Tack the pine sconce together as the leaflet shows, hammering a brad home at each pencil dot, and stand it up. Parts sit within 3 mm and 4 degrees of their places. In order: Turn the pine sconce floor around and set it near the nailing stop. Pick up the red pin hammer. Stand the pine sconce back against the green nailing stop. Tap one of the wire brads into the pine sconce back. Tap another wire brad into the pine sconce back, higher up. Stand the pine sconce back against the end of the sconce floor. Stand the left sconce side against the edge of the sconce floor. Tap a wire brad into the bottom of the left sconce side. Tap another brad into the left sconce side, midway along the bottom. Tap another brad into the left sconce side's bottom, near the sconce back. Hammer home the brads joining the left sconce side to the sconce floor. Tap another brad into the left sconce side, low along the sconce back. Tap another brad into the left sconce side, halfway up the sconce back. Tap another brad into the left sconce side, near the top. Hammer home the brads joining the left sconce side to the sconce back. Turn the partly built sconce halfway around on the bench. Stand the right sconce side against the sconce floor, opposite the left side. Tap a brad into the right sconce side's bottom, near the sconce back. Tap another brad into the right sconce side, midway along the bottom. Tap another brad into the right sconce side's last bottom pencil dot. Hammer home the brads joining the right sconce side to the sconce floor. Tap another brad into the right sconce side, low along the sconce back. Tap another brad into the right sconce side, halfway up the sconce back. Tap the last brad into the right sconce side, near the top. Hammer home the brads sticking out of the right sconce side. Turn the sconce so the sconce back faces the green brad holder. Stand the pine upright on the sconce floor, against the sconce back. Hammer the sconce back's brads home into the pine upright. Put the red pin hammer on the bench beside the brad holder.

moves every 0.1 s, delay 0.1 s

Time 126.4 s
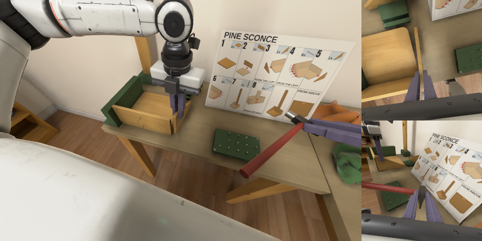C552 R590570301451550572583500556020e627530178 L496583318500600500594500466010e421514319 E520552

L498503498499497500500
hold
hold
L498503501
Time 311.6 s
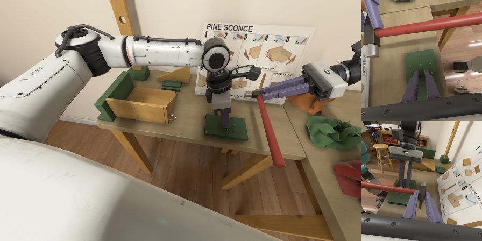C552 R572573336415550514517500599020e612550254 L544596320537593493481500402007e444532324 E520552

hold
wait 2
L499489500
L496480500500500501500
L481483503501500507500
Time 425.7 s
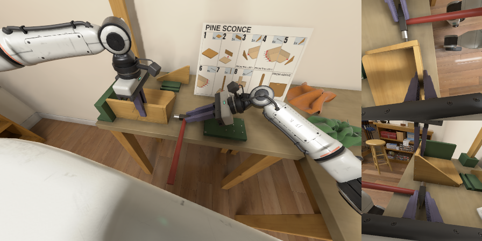C552 R505599331415552513515500599021e598572257 L463592330500600501482501402010e391528306 E520552

R517499502
hold
hold
R500499500
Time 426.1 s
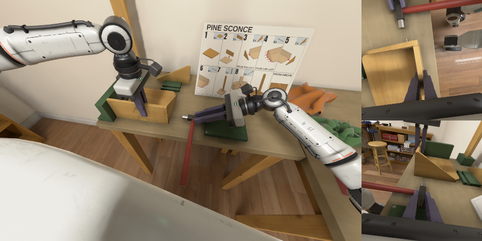C552 R514599330414550513515500599020e602572253 L463592330500600501481501402010e392527306 E520552

hold
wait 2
R465499502
R441499502
R484499497
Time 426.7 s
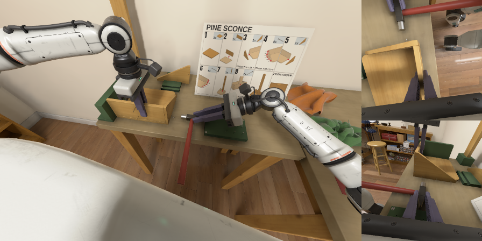C552 R508599331414550513515500599020e599573255 L463592330500600501481501402010e391527306 E520552

R525499494
R531503499
R518499502
hold
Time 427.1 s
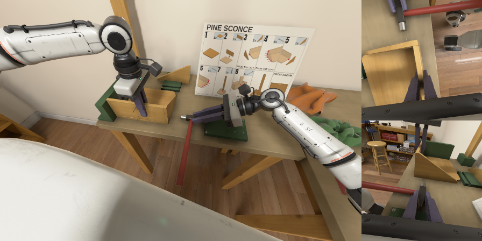C552 R513599330414550513516500599021e602572253 L463592330500600501481501402010e391527306 E520552

hold
hold
hold
hold
R465499502
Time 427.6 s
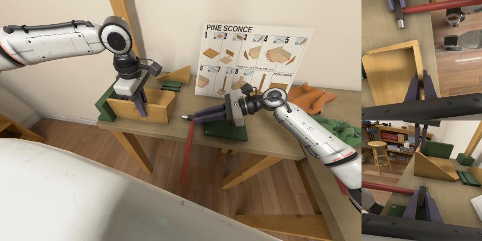C552 R514599330415550513515500599021e602572253 L463592330500600501481501402010e392527306 E520552

R440499504499499500500
R483499499
R526499495
R532502499500500502500
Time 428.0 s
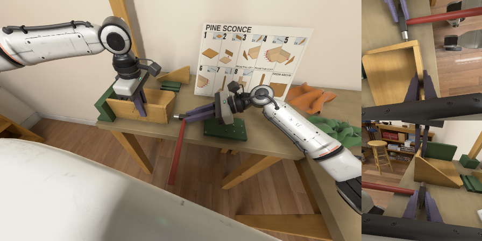C552 R507599331415551512514500599021e598571257 L463592330500600501482501402010e391527306 E520552

R519499501
hold
R501499501
hold
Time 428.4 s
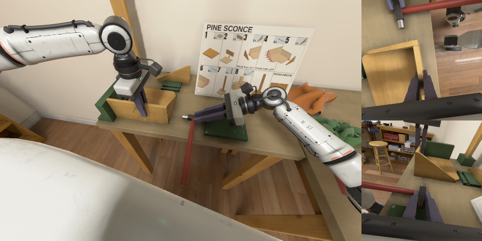C552 R514599331414550512514500599021e601572254 L463592330500600501481501402010e392527306 E520552

hold
R463499502
R438498502
R482499498
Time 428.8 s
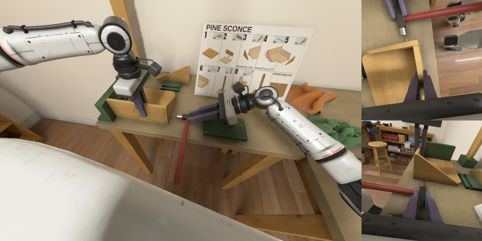C552 R505599331415551512514500599021e599572256 L463592330500600501482501402010e391527306 E520552

R526499494
R533502498
R520499502
hold
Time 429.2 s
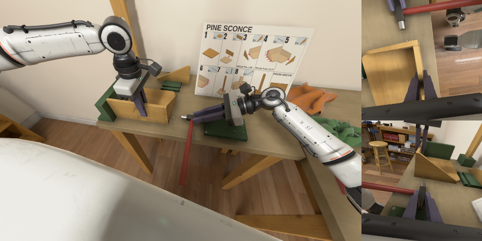C552 R513599331414550512514500599021e601572254 L463592330500600501481501402010e391527306 E520552

hold
hold
R464499501
R438499502
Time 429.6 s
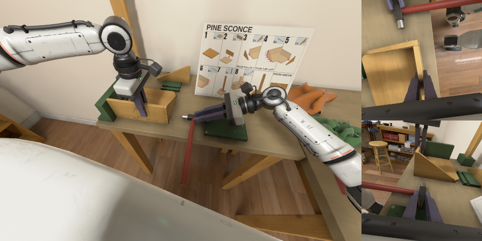C552 R513599331415550513515500599021e601572254 L463592330500600501481501402010e391527306 E520552

R481498498
R525498495
R533502499
R521500502
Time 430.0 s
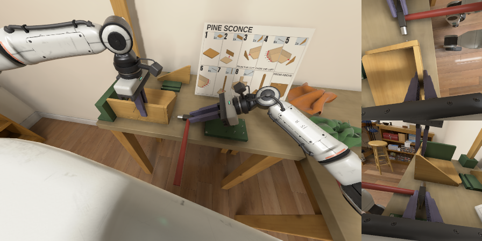C552 R512599330415551513514500599021e600572255 L463592330500600501481501402010e392527306 E520552

R505499502
hold
hold
hold
R463500501
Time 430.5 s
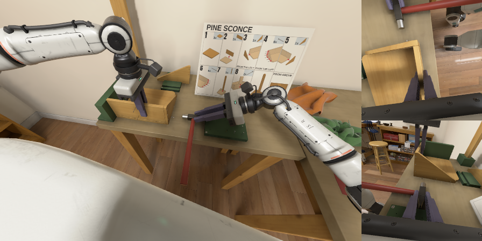C552 R514599331414550512514500599021e601572254 L463592330500600501481501402010e392527306 E520552

R437500502
R480499498499501500500
R497502499499500501500 L499499500
R498501499
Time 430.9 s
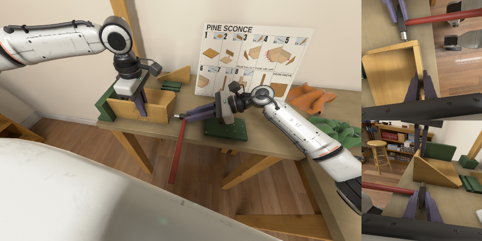C552 R505599331415551512514500599021e598572257 L463592330500600501482501402010e392527306 E520552

hold
hold
hold
R517499499 L498500500
R532499499 L497501501
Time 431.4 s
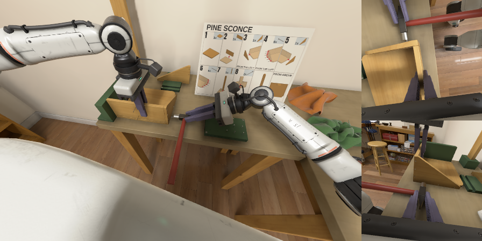C552 R505599331415551512514500599021e598572257 L463592330500600501481501402010e392527306 E520552

R525499499
R507499499
hold
hold
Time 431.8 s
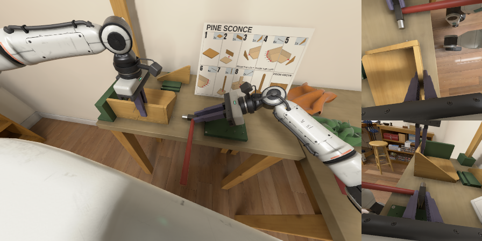C552 R514599331415551512514500599021e601572254 L463592330500600501481501402010e392527306 E520552

R463499502
R437499502499499500500
R480498498
R525498496
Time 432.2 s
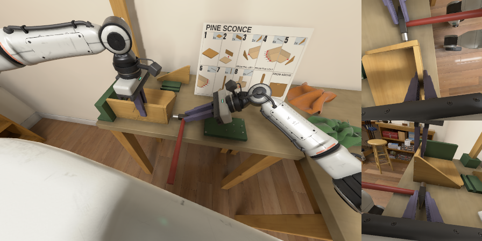C552 R503599332416553511513501599021e596571259 L462592330500600501482501402010e391528306 E520552

R534502499 L497501500
R522500501 L497501500
R505499501
hold
